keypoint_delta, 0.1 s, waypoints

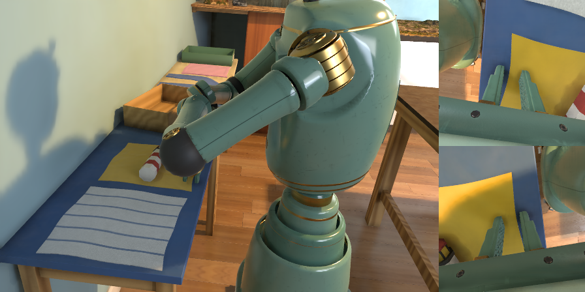R -36 542 1010, -1 100 2, 99 1 -11, 24. L -51 542 876, -2 100 0, -99 -2 13, 24. Base. Camera 555, 3 44 90, 100 -6 0

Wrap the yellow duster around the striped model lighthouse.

R499504500501500500501500500 L499504499503501501502500500 B500500500
